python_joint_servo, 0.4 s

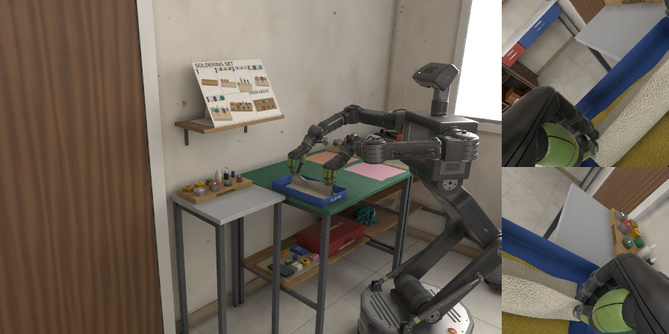R joints 90 63 -101 100 -107 39 -158, 552 -276 75, 8 4 -100, 92 39 9, 0, tips 15 41 125, 21 56 125, 4 53 126, -13 47 122, -28 49 109. L joints 85 -11 -98 89 48 -107 120, 440 -116 75, 11 5 -99, -91 -39 -12, 0, tips 15 -38 125, 23 -50 126, 4 -47 125, -12 -47 122, -28 -49 109. Torso joints 364. Base. Camera 986 1550 711, -11 -94 -31, -99 11 0
right.servo_j([1.564, 1.097, -1.756, 1.738, -1.867, 0.677, -2.759])
right.gripper.move(0.000)
right.move_thumb(0.015, 0.041, 0.125)
right.move_index(0.021, 0.056, 0.125)
right.move_middle(0.004, 0.053, 0.126)
right.move_ring(-0.013, 0.047, 0.122)
right.move_little(-0.028, 0.049, 0.109)
left.servo_j([1.484, -0.189, -1.703, 1.551, 0.831, -1.869, 2.094])
left.gripper.move(0.000)
left.move_thumb(0.015, -0.038, 0.125)
left.move_index(0.023, -0.050, 0.126)
left.move_middle(0.004, -0.047, 0.125)
left.move_ring(-0.012, -0.047, 0.122)
left.move_little(-0.028, -0.049, 0.109)
torso.move(0.364)
base.move(0.000, 0.000, 0.000)

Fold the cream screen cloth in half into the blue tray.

right.servo_j([1.499, 1.166, -1.779, 1.786, -1.950, 0.578, -2.727])
right.gripper.move(0.001)
right.move_thumb(0.017, 0.061, 0.117)
right.move_index(0.020, 0.047, 0.122)
right.move_middle(0.004, 0.045, 0.122)
right.move_ring(-0.013, 0.047, 0.121)
right.move_little(-0.028, 0.050, 0.109)
left.servo_j([1.366, -0.247, -1.712, 1.521, 0.704, -1.928, 2.103])
left.move_thumb(0.017, -0.055, 0.117)
left.move_index(0.020, -0.039, 0.121)
left.move_middle(0.005, -0.042, 0.122)
left.move_ring(-0.012, -0.048, 0.122)
